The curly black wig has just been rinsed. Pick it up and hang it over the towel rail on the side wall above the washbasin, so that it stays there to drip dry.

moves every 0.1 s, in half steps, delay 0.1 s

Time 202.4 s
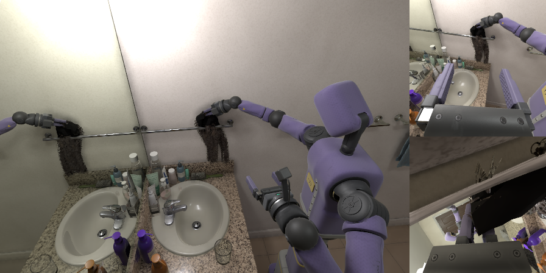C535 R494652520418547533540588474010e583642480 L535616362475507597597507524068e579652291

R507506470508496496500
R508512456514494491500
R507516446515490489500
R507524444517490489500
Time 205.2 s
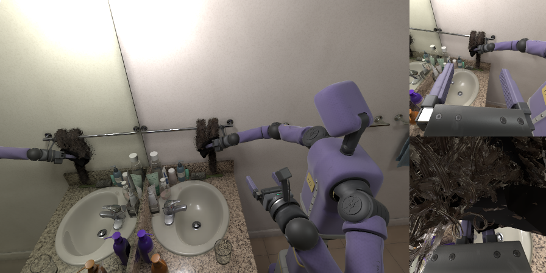C535 R495702507423552535563560549010e583656476 L535616362475507597597507524068e579652291

hold
hold
hold
hold
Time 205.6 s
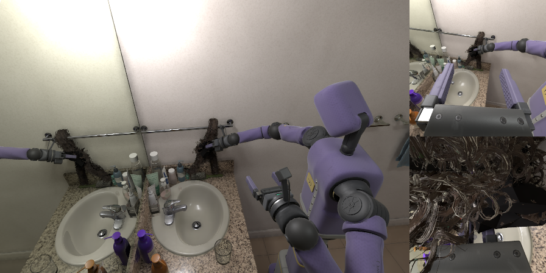C535 R495702507423553535563560549010e583656476 L535616362475507597597507524068e579652291

hold
hold
hold
hold
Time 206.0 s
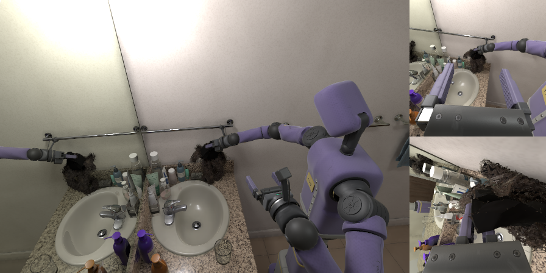C535 R495702507423553535563560549010e583656476 L535616362475507597597507524068e579652291

hold
hold
hold
hold
